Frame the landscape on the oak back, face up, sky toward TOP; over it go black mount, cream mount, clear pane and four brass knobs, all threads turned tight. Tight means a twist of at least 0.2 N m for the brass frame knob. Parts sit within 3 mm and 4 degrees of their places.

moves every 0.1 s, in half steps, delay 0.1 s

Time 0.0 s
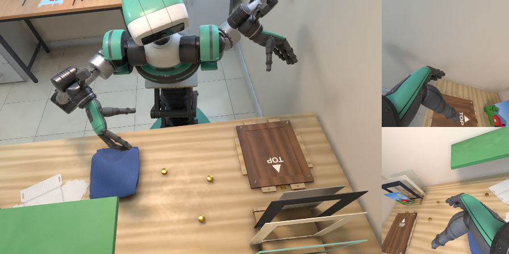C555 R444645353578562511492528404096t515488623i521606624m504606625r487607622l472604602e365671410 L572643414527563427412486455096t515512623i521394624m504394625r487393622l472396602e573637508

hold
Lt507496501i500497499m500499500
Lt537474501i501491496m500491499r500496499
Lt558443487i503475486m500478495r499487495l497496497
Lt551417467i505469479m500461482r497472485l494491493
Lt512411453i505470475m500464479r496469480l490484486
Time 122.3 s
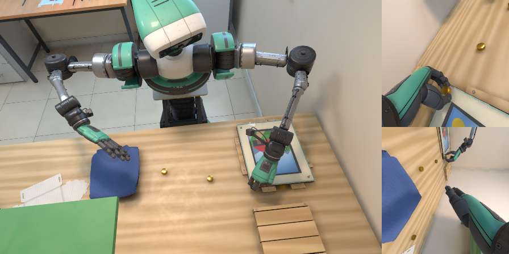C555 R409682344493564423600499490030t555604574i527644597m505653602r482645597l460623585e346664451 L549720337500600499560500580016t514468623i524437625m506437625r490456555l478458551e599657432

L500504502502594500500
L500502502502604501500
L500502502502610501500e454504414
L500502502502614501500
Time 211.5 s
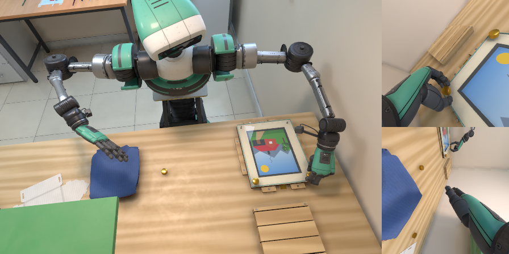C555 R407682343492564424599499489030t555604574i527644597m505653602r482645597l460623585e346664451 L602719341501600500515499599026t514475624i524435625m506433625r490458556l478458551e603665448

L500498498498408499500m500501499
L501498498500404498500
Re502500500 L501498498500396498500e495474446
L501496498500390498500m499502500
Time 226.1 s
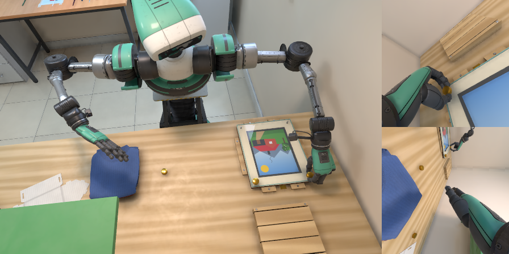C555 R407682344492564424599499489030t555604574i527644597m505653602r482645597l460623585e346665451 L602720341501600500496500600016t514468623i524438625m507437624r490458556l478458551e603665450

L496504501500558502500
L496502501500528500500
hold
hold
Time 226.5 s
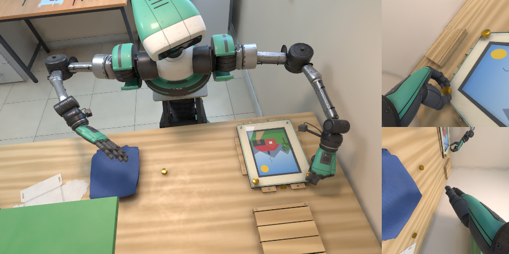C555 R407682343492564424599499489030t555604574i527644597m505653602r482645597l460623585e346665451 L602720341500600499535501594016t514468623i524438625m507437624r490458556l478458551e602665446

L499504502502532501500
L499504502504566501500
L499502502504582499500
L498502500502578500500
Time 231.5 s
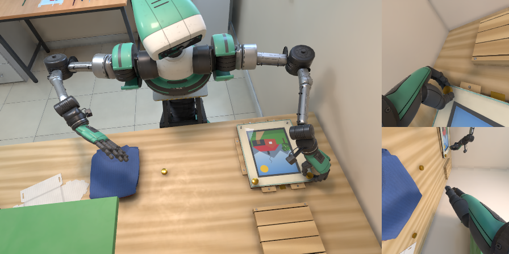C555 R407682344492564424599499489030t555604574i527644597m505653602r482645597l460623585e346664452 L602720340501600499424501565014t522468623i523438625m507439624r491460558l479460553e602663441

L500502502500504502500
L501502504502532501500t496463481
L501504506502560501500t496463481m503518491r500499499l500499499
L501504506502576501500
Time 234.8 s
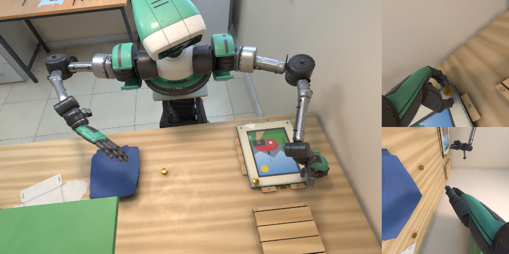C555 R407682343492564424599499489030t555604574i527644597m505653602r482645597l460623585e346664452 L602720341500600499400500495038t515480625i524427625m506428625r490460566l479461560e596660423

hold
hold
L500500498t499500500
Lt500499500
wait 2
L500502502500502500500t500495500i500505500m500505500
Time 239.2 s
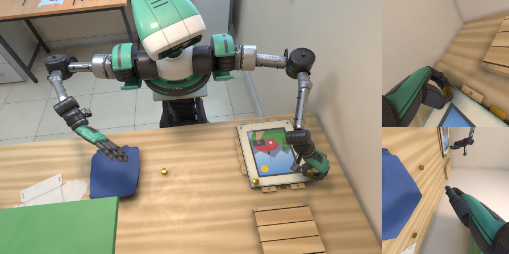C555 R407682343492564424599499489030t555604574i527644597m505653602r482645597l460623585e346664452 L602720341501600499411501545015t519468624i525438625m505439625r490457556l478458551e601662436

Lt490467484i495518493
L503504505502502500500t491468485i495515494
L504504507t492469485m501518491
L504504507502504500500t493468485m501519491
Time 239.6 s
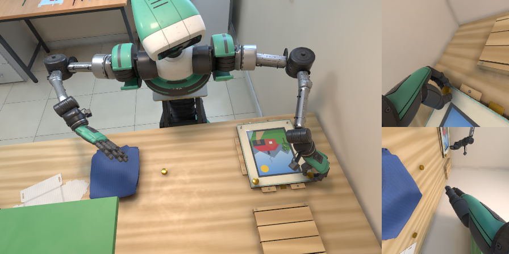C555 R407682343492564424599499489030t555604574i527644597m505653602r482645597l460623585e346664452 L602720340500600499413501549014t516468624i525440625m504438625r490457556l478458551e601663437

L506504507502516500500
L506504507502528500500
L504504507500522502500i496517493
Lt503472488i496516494m501517492
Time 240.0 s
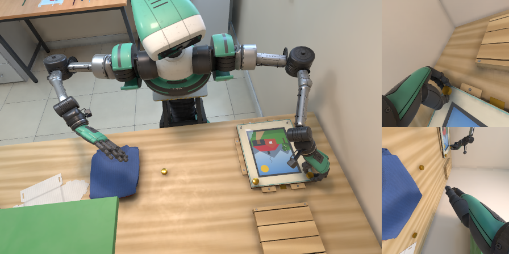C555 R407682343492564424599499489030t555604574i527644597m505653602r482645597l460623585e346664451 L602720341501600499418501558013t507467623i525439625m504439625r490457556l478458551e601663439

L501504504t511480492m501515492
Lt515494499m500511494
Lt511496500i497513495m499510495
Lt510503503i498507497m499504497r500501502l500501501
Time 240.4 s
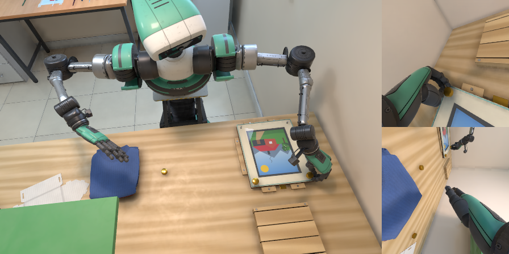C555 R408682343492564424599499489030t555604574i527644597m505653602r482645597l460623585e346664451 L604720341500600499420501560000t503447615i524441625m507444623r490457556l478458551e602663441

L491504504502498500500t508518507i500496500m500493501r500501503l501501503
Lt507529509i500488501m500485502r500502508l501503506
L490502502502498501500t507533509i500487501m500486502r500501505l501502507
L492502500500498502500t510535507
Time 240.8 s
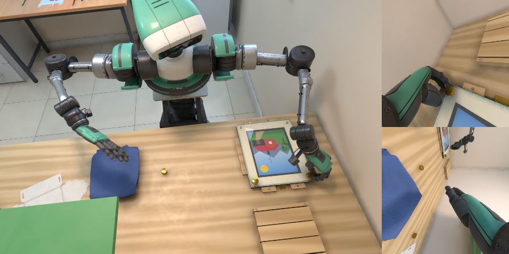C555 R408682343492564424599499489030t555604574i527644597m505653602r482645597l460623585e346664451 L604720341501600499420501559000t506452617i524437625m506437624r490458559l479460554e602663441

L498500499t510518502i500493500r500500502
L500500500500498500500t504504500i500495500l500500502
L502498500500496500500t502498500r500500502l500500501
L500486500500498500500t500495500i500501500r500500502
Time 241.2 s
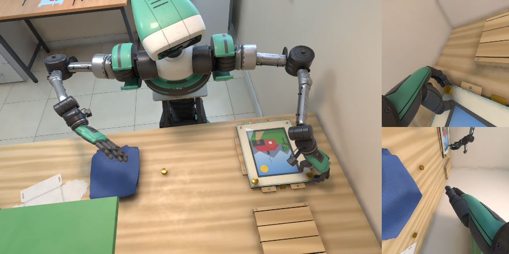C555 R407682343492564424599499489030t555604574i527644597m505653602r482645597l460623585e346664452 L602720341500600500419500559043t516485624i524426625m506428625r490459564l479461559e602663440

L498474500500502500500t499496500
L494460499500504500500t499497500i500503500r500501501
L483454498t499498500
L451464493500494500500
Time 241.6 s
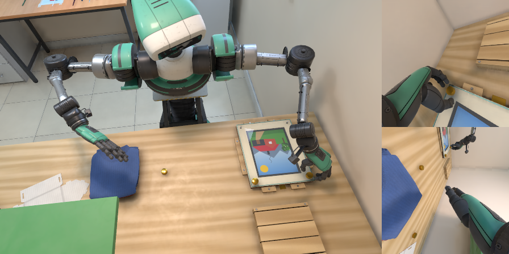C555 R407682343492564424599499489030t555604574i527644597m505653602r482645597l460623585e346664452 L602715341500600500419500559037t516480624i524427625m506428625r490459566l479461560e602663440

L420480491500484500500e491482457
L400494487500478500500e482474436
L392496487500476500500e476476426
L388498488500474500500e467476417
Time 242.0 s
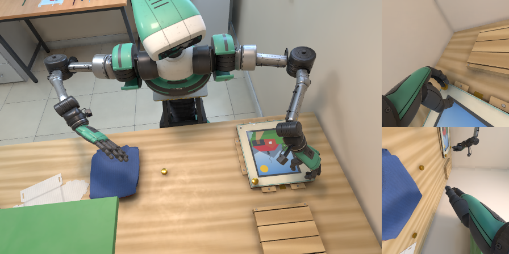C555 R407682343492564424599499489030t555604574i527644597m505653602r482645597l460623585e346665451 L588710340500600499414500551036t515479624i524428625m506428625r490460566l479461560e600659433

L388500488500474500500e461480415
L388498486500474500500e452478413
L390500488500476500500
L407508490500478500500
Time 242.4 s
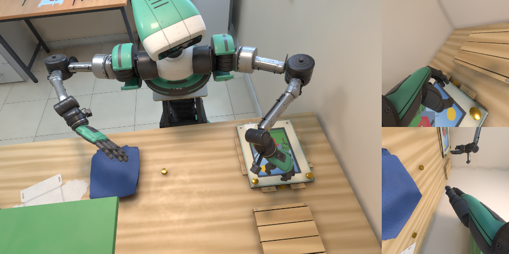C555 R407682343492564424599499489030t555604574i527644597m505653602r482645597l460623585e346664451 L564710338500600499406501534036t515479624i524428625m506428625r490460566l479461560e591655416

L430518492500484500500
L464528496
L487532499500498500500
L500532500
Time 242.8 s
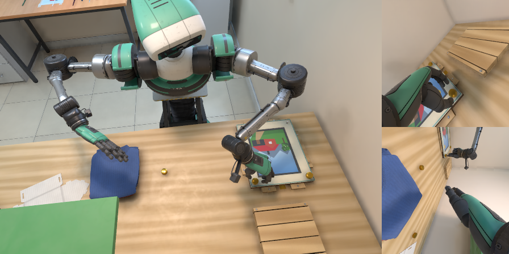C555 R407682343492564424599499489030t555604574i527644597m505653602r482645597l460623585e346664451 L549714337501600499403501523036t515479624i524428625m506428625r490460566l479461560e583655404

L500528500
L500520500
L500514500
hold
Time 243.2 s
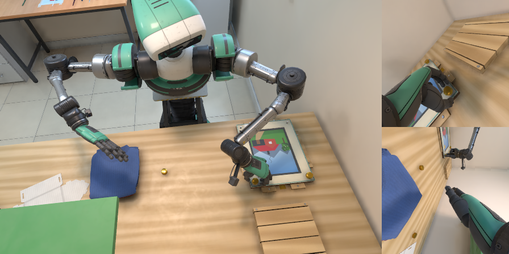C555 R407682343492564424599499489030t555604574i527644597m505653602r482645597l460623585e346664451 L548720337501600499403501522036t515479624i524428625m506428625r490460566l479461560e582657403

L502502501
hold
Lm500499500
Lt500497500i500502500m500503500
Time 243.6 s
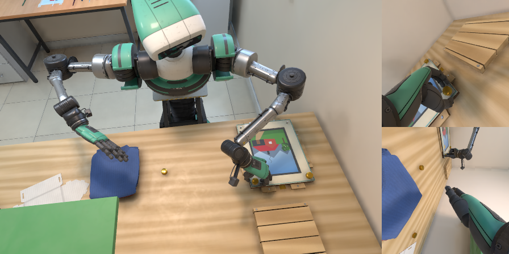C555 R407682343492564424599499489030t555604574i527644597m505653602r482645597l460623585e346664451 L549720337501600499403501523035t515479624i524428625m506428625r490460566l479461560e582658403

Lt500492500i500508500m500508500
Lt500488500i500512500m500512500
L499502502500502502500t500488500i500512500m500512500
Lt500496499i499501499m500501499
Lt501483494i498505497m499505496r500500498l500500498
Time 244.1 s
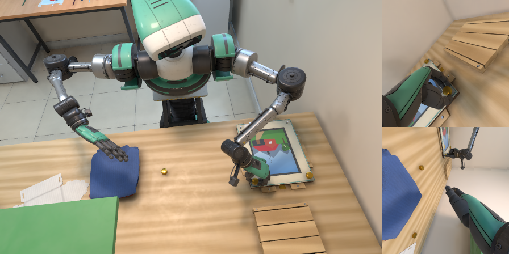C555 R407682343492564424599499489030t555604574i527644597m505653602r482645597l460623585e346664451 L549720337501600499403501523019t515471625i524437626m506437626r490460566l479461560e583658403

L500504502502502500500t503468485i497513494m499513492r500500497l501500497
Lt505461480i497519492m499518490
L502502501500502500500r500500497l501499497
L502502501500502500500t506462481i497522492m499520491r500500497
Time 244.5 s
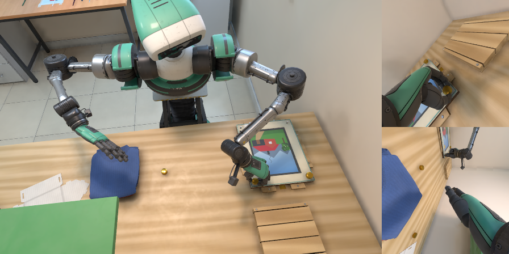C555 R407682343492564424599499489030t555604574i527644597m505653602r482645597l460623585e346664452 L548720337500600500403500524017t515468624i523436625m506437624r490460564l479461557e583658403

L502502501500502500500l500500498
L502502501500502500500t506462480r500500497l500500498
L502502501500508500500e506494507
L502504501502536500500m500518491r500499497l500499498e520494524
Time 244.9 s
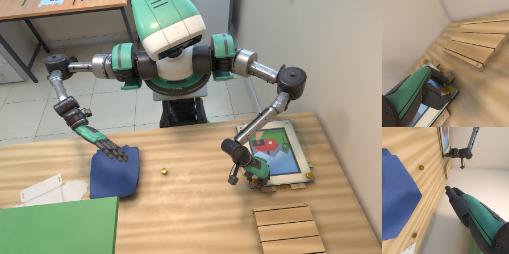C555 R407682343492564424599499489030t555604574i527644597m505653602r482645597l460623585e346664451 L548720337501600499403501526015t514468624i524437625m505439624r491460560l479460554e583658404

L502504501502560501500
L502504501502546501500
L502504501500520500500i497523491m502514493r499499499l500499498
hold
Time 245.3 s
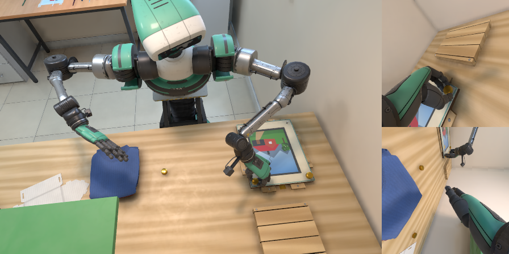C555 R407682344492564423599499489030t555604574i527644597m505653602r482645597l460623585e346665451 L549720338500600499415501552014t519468624i523436625m503443623r491459558l479460553e588657410

L500504498t499462480i497522491m501511494r499499499
L499504496502504501500t497463481m499511494r500499499
L499504496502518501500t496464482i496521491m499510494
L500504498500528502500
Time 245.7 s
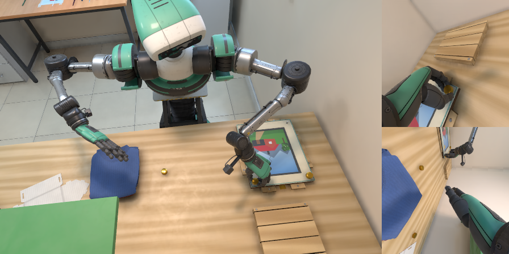C555 R407682344492564423599499489030t555604574i527644597m505653602r482645597l460623585e346665451 L549720338501600499416501554014t521468624i524436625m506443624r490458557l478459551e589657411

L500504498500522500500
hold
Lt495463481i497523491r500499499
hold
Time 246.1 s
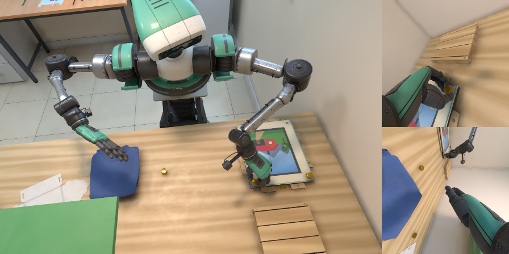C555 R407682344492564423599499489030t555604574i527644597m505653602r482645597l460623585e346665451 L549720338501600499423501564014t521468624i523435625m506443623r490458556l478459551e591658413

L499504496500506502500t495462480m500510495
L499504496500518502500e507498513
L499504496502526500500
L499504496502522500500t494462480m500509495
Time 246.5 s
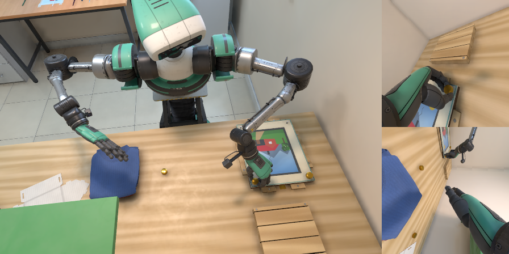C555 R407682344492564423599499489030t555604574i527644597m505653602r482645597l460623585e346665451 L549720338500600499428501569013t520468624i523435625m506444623r490457556l478459551e591658415

hold
Lt492463480i498522492m500507496
hold
Lt498472488i499517494m500505497
Lt497490497i500506499m500502499
L497504495502502501500t501500500i500499500m500499500
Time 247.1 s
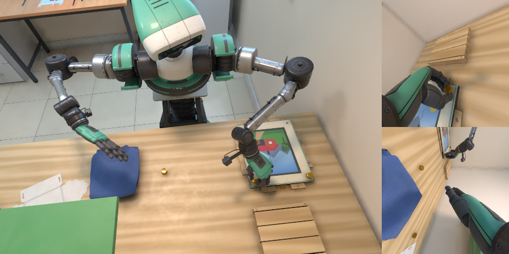C555 R407682344492564423599499489030t555604574i527644597m505653602r482645597l460623585e346665451 L549720338501600499432501573014t520468624i523435625m506444623r490457556l478459551e592658416

L497504495500500502500t500501500
L497506495500498500500t500501500i500498500m500498500
L497506497t500502500i500497500m500498500
L497504497502498500500t499506500i500494500m500492500r500501501l500501501
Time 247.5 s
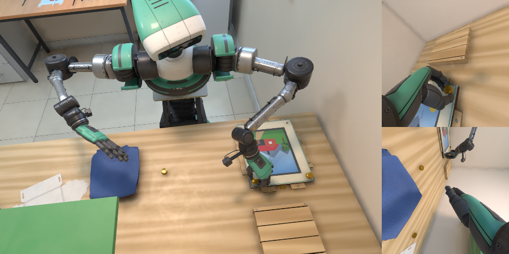C555 R407682344492564423599499489030t555604574i527644597m505653602r482645597l460623585e346665451 L549720338500600499431501572019t520471624i523433625m506442624r490457556l478459551e592658416

Lt497510500i501489500m501486501r500501502l501502503
L498504499500498500500t496511500i501489500m501484501r500501505l500502505
Lt495511501i501495500m501490501r500501504
L500504502500490500500t495509501i500502500m500498501r500501506
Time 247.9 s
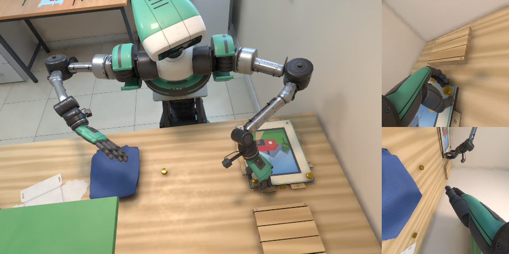C555 R407682343492564424599499489030t555604574i527644597m505653602r482645597l460623585e346665451 L549720337500600500430500571038t517477623i523422625m506427624r490458559l478461554e592658415

L500502498500456500500t498502501i500504500r500501506l501500505e474494461
L497500497500426498500t500498500i500504500
L495500497500440498500t501495500i500501500m500501500
Lt502486498i500504500m500505499r500500499l500500499
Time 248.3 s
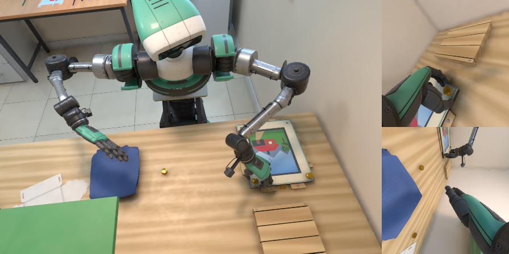C555 R407682343492564424599499489030t555604574i527644597m505653602r482645597l460623585e346665451 L549720337500600500410500544039t514481624i523426625m506427625r490459566l479461559e587657409

Lt502480495i499508498m500509497r500500497l500500497
Lt502481495i499509498m499509497l501500497
Lt499506501i500500501m500500501r500500502l500500501
Lt499508502m500497502
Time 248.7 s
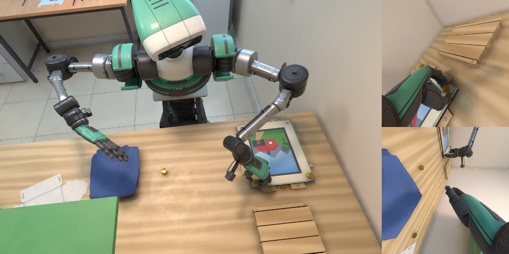C555 R407682344492564424599499489030t555604574i527644597m505653602r482645597l460623585e346665451 L548721337500600500408500539019t516467622i523432624m506434623r490460563l479461557e585657406

L502500500t500492499i500504500m500504500r500500501l500500501
L500502502500502500500t503471490i499514496m499514495r500500497l500499498
L500502502t505460481i498521493m499520491l501500497
L500502502500502500500r500500497l501500497
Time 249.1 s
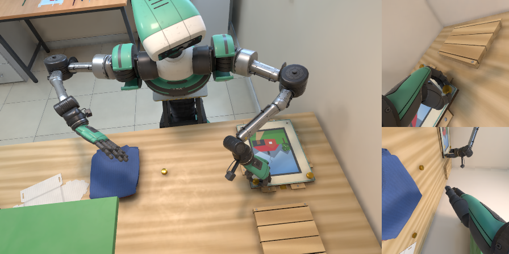C555 R407682343492564424599499489030t555604574i527644597m505653602r482645597l460623585e346665451 L548720337500600499408501540017t516466623i523433624m506436624r490460564l479460557e585657407

Lt505465481i498520493m500518492r500500497l501499498
L502502501500502500500l500500498
Lr499500497l500500498
L502502500502502501500i497520493l500500498
